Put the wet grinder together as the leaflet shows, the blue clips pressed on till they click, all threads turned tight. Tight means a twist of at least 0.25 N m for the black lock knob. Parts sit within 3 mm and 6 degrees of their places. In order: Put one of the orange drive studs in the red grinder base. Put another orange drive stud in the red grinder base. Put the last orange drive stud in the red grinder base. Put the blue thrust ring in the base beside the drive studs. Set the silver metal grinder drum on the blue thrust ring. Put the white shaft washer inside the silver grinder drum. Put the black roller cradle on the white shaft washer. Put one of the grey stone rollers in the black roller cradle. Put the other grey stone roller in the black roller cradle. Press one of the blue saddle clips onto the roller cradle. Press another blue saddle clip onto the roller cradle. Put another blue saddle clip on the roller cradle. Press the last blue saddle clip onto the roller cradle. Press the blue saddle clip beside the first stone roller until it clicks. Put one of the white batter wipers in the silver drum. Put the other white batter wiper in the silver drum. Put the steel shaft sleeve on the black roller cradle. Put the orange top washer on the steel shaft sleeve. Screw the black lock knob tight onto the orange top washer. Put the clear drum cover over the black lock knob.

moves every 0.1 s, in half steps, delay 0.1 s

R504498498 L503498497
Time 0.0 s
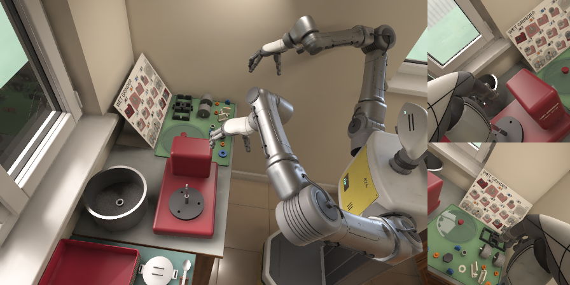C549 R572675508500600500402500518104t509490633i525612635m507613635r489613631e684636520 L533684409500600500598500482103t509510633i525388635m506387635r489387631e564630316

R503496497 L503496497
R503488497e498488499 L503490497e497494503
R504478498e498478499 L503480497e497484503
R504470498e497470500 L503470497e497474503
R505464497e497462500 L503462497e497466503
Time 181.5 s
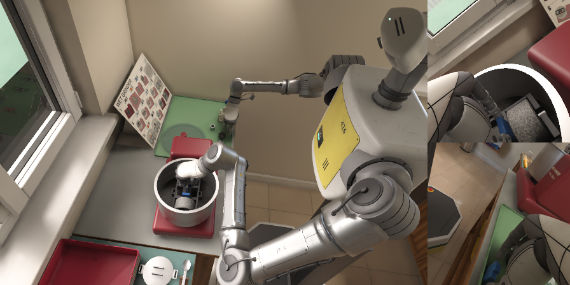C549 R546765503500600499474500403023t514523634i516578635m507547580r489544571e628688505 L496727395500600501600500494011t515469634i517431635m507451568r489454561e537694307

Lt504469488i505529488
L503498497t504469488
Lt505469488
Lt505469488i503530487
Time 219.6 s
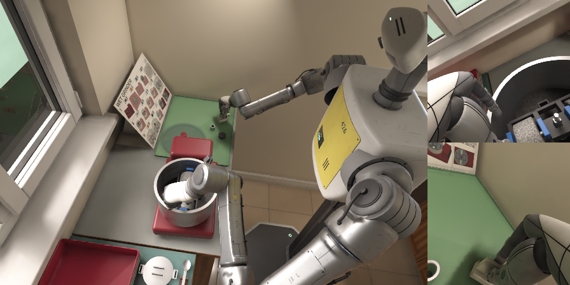C549 R536761527500600500457500590000t517541634i518559636m507547580r489543571e632684508 L491715368512598515599488501022t514476634i517423635m507453580r489456571e539686280

R495416483495500503500t505523491i504477490m500500497r500500497e506462528 L489482494534492489500
R491400467486498504500t502522491m500500497r500500497 L489482494534492489500
R481400447477494507500t502521491m500500497r500500497 L489484494533492488500
R471406428468490510500t502521491m500500497r500500497 L489486494533492488500
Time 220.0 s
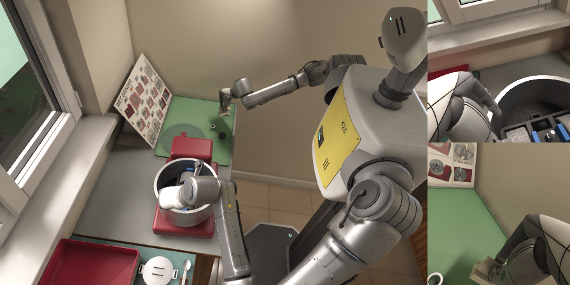C549 R534744522497600494456504590000t517542634i518558636m507548575r489543567e634676513 L489711368518590539598479503022t514476634i517423635m507453580r489456571e545687275

R467416414464490512500t502522491m500500497r500500497e491476518 L490484497532492490500
R463422406463490514500t502521492m500500497r500501497e486484514 L490484497532492490500
R461428402463490514500t502521491m500500497r500501497 L490484497534492489500
R460432400463490514500t502521491m500500497 L490486497534492489500
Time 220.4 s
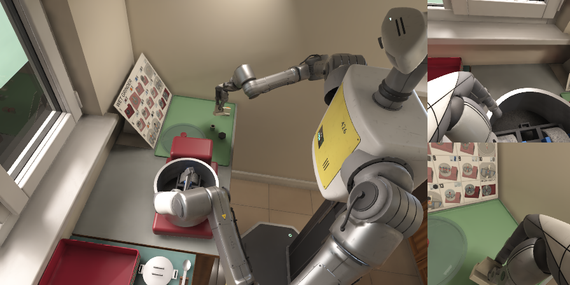C549 R526727504489595469449521583000t517542634i518558636m507548571r489544563e633671517 L486707369523577560595470503022t514476634i517423635m507453580r489456571e550689272

R459438398460490514500t502522491m500500497r500501498 L491486498533492488500
R459444395460490514500t502521491m500501498 L491486498533490488500
R457448394462490515500t502521491r500502499 L493486499533490488500
R456450392462490515500t502521491e457530483 L492486501534492489500
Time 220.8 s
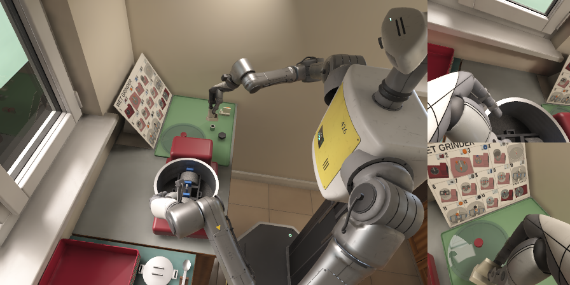C549 R517714482483582445441537572000t517542634i518558636m507548568r489545561e628674516 L484704370524558578592461500022t514476634i517423635m507453580r489456571e556692271

R455454390463488514500t502521491 L492488501534492489500
R454458388462490513500t502521492 L492488504533492488500
R455462387460490514500t502521492 L495490506532492490500
R454464385462490515500t502521491 L495492509529492490500
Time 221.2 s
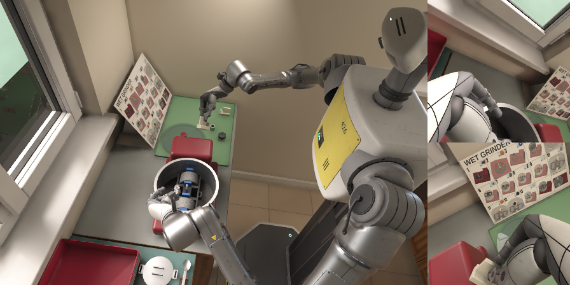C549 R508705458481563424432548556000t517542634i518558636m507549568r489547560e618682511 L482700371524536590589454495022t514476634i517423635m507453580r489456571e561696272

R454468385462490515500t502522491 L500494516525494492500
R452472384462490515500t502522491 L502496520521494494500
R452478384462490515500t502521491 L505502522511496496500
R452482381462490515500t502521491 L508504525
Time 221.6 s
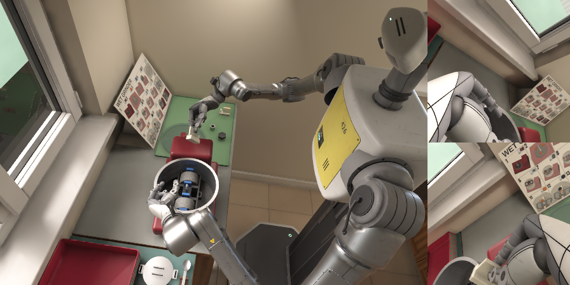C549 R498698434482539409423553537000t517542634i518558636m507549568r489547560e608693501 L481699375521519596586450491022t514476634i517423635m507453580r489456571e565700276

R450488380462492515500t502521491 L506502518
R452492381463492514500t502521491 L505500507
R455498390467492512500t502521491
R460502400474494510500t502521492 L503498500
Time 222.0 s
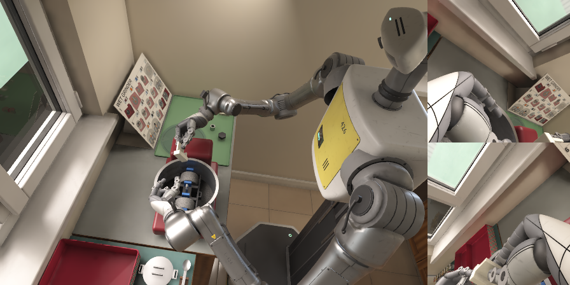C549 R488695410487512402416552518000t517542634i518558636m507549568r489547560e598703484 L482700378521519596586450491022t514476634i517423635m507453580r489456571e565702279

R469504421484498507500t502521492
R480504442489500504500t502521491
R491502470t502522491
Rt502522491
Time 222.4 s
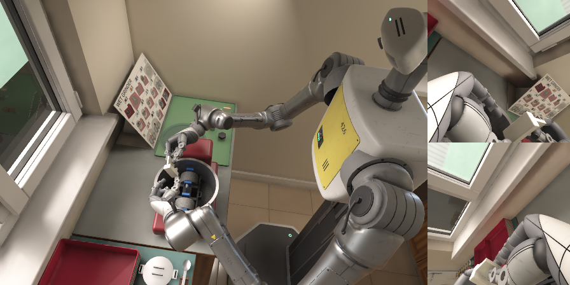C549 R482695395489500401414550510000t517542634i518558636m507549568r489547560e591708471 L482700378521519596586450491022t514476634i517423635m507453580r489456571e565702279

R501498498500500500500t502521491
Rt502521491
Rt502521491
Rt501521491
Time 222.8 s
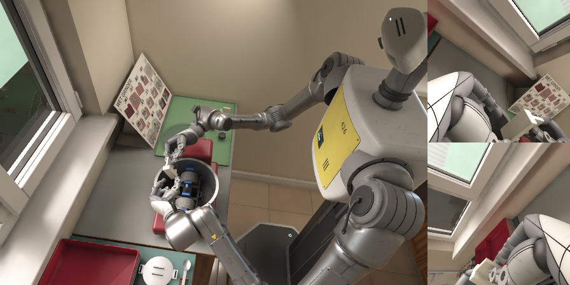C549 R481695394489500401414550510000t517542634i518558636m507549568r489547560e591708470 L482700378521519596586450491022t514476634i517423635m507453580r489456571e565702279

Rt501521491 L503498500
R504500501t501521491
Rt501521491 L504498501
Rt501521492
R502498501t501521492
Rt501521491
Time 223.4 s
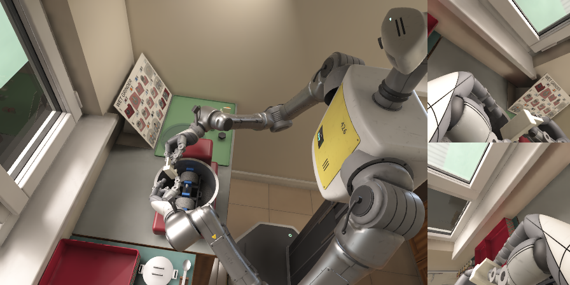C549 R482696395488500401414550510000t517542634i518558636m507549568r489547560e591708470 L482700378521519596586450491022t514476634i517423635m507453580r489456571e566702279

Rt501522491
Rt501522491 L504498501502498501500
Rt501521491 L510500503502492504500
Rt501521491 L513500506499488507500
Rt501521491 L515500510499486507500
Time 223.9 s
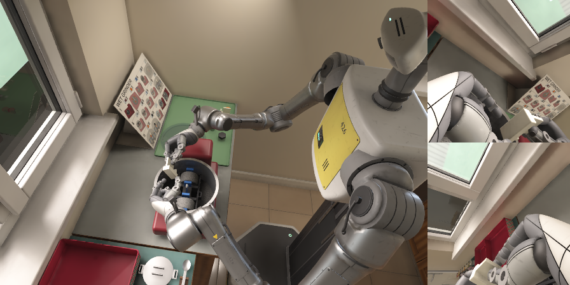C549 R481696395489500401414550510000t517542634i518558636m507549568r489547560e591708470 L482700378519518597587451493022t514476634i517423635m507453580r489456571e568703280

Rt501521491 L511502514501488506500
Rt501521491 L508504522500494503500
Rt501521491 L505502519
Rt501521491 L502500510
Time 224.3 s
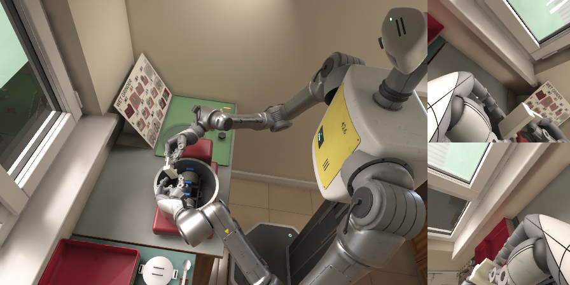C549 R482696395489500401414550510000t517542634i518558636m507549568r489547560e591708470 L484701381510519598589454499022t514476634i517423635m507453580r489456571e573708285

Rt501521492
Rt501521492
Rt501521491
Rt501522491 Lt500498501i499503500
Rt501522491 Lt501495501i500507500
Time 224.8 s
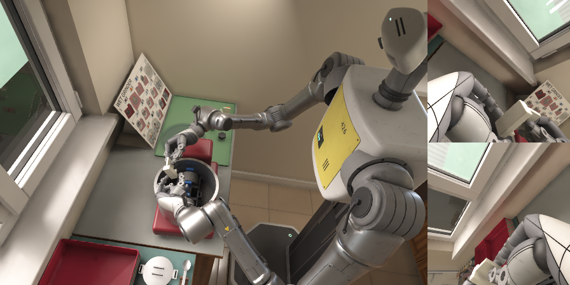C549 R481696395489500401414550510000t517542634i518558636m507549568r489547560e591708470 L484701383510519598589454499022t514476634i517423635m507453580r489456571e573708286

Rt501521491 Lt501492500i500510500
Rt501521491 Lt502490500i500506500
Rt501521491 Lt501495500i501506500
Rt501521491 Lt500499499i501505499
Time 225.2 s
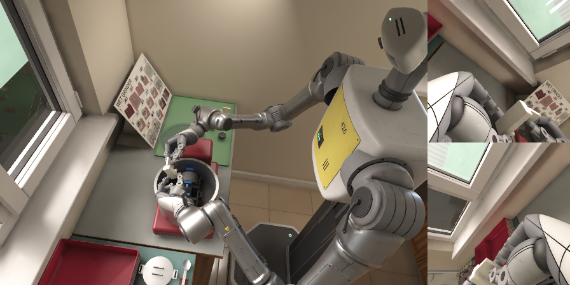C549 R481696395488500401414550510000t517542634i518558636m507549568r489547560e591708470 L484701383510519598589454499011t515469634i516431636m507453580r489456571e573708286

Rt501521491 Lt500492497i502513496m500500498r500500498
Rt501521491 Lt501484495i502518494m500500496r500500497
Rt501521491 Lt502480494i503519493r500500497
Rt501521492 Lt502480494i504519493m500500497r500500497
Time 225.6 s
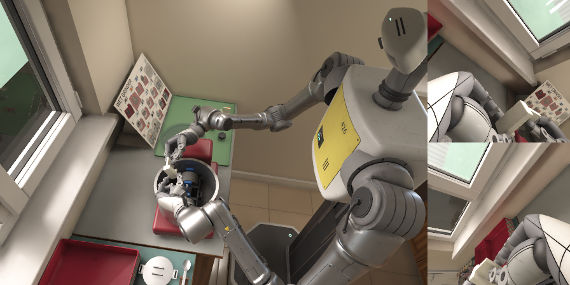C549 R481696395489500401414550510000t517542634i518558636m507549568r489547560e591708470 L484701383510519598589454500009t515468634i517433635m507453578r489456569e573708286

Rt501521492 Lt502480494m500500497r500500497
Rt501522491 Lt502481494m500500497r500500497
Rt501522491 Lt502481494i502520493m500500497r500499497
Rt501522491 Lt502481494m500500497r500499497
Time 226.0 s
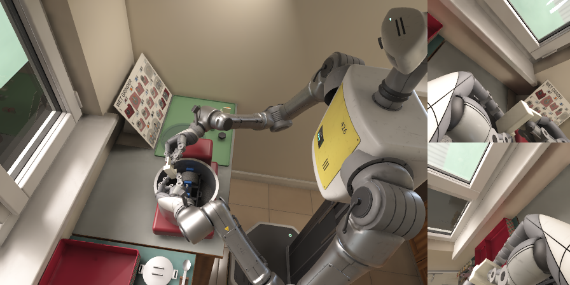C549 R481696395489500401414550510000t517541634i518557636m507549568r489547560e591708470 L484701383510519598589454500008t516467634i519433635m507453574r489456565e573708286

Rt501522491 Lt502481494m500500497r500499497
Rt500511496i502488496 Lt503473490i504528488m500500497
Rt500499500i500499500 Lt503471489i504530487m500499497r500499498
R502498504i500501500 Lt504470488
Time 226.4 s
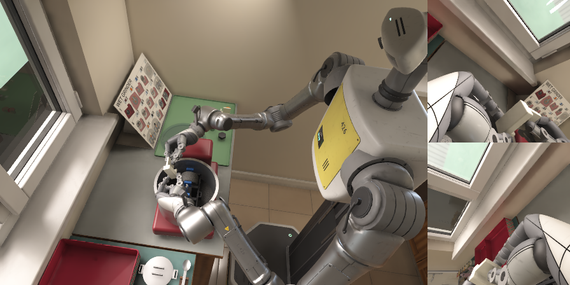C549 R481696395489500401414550510000t517541634i518558636m507549568r489547560e591708470 L484701383510519598589454500008t516467634i517433635m507452570r489455562e573708286

R503498513 Lt504470488r500498499
R508498532t500501500i500501500 L502496494t504471488i504531486
R511500560t500501500i500502500 L501494480499502502500t504471489i503531486e493488477
R519504585505504497500t499497499i499505499m500500501 L503494474497506507500t504471489e490480458
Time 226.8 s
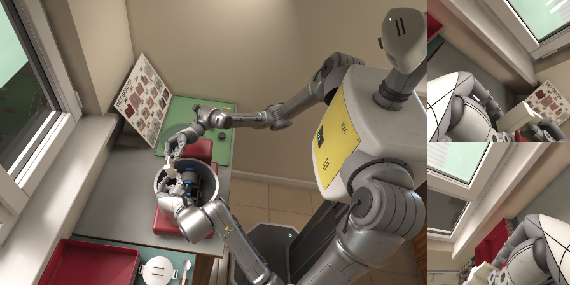C549 R482696398488500401414550510000t517538634i518559636m507549568r489547560e592708473 L484701382510519598589454500008t516467634i518433636m507451568r489453560e573708286

R532512600513508490500t499493500i499509500m500501504r500498505 L509498476493516518500t504470488e485474449
R543522609523514485500i499508500m500499507r500497507 L517502485490524525500t504470488
R549524611529516480500t499497500m500496506r500497507 L521504494488530531500t504470488
R551526608532518477500m500498505r500499506 L522508502487534536500t504470488
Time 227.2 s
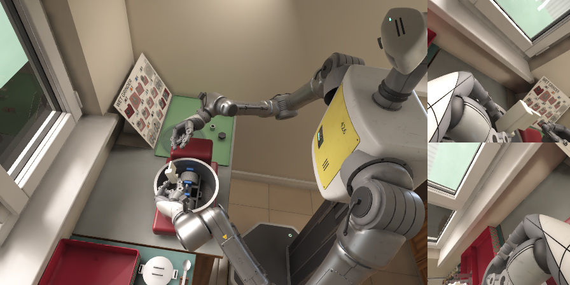C549 R487699418483510402418554520008t516534634i517567636m507549572r489544565e601703486 L486701378518525595593464492008t516467634i517433635m507452568r489453560e571703277

R551528608532520477500m500499504 L519508505485534537500t504470488
R550530607532520477500 L519508505487534536500t504470488
R550530607533520475500m500500502 L521508506487534536500t504470488
R550532607533520475500m500501502 L521510509485534537500t504470488
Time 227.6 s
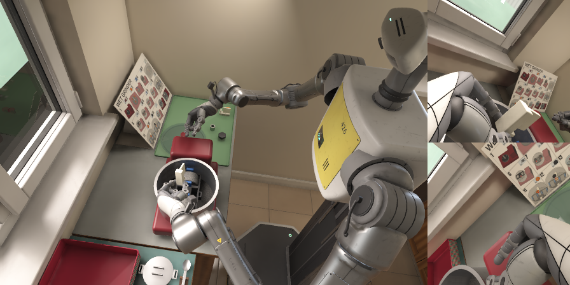C549 R497706441473535410432560543008t516533634i517568636m507546578r489543571e612697497 L490703378531541586595487472008t516467634i517433635m507452568r489453560e564695268

R550532604533520475500 L522508510484534536500t504470488
R548532606533520475500 L522508510484534536500t504470488
R550534604533520475500 L522508510487534536500t504470488
R550536604533520475500 L521510512487534536500t504470488
